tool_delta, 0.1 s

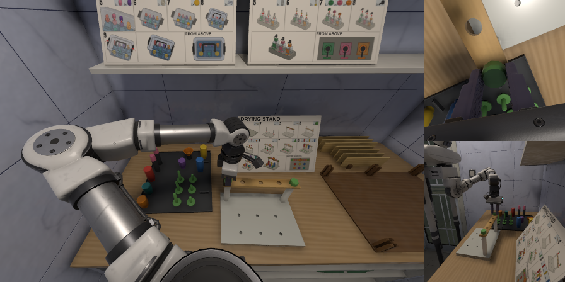R 64 466 328, 0 100 0, -20 0 -98, 28. Base. Camera 639, 0 65 76, 100 0 0

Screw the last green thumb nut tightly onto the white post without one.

R500500500500500551491 B500500500
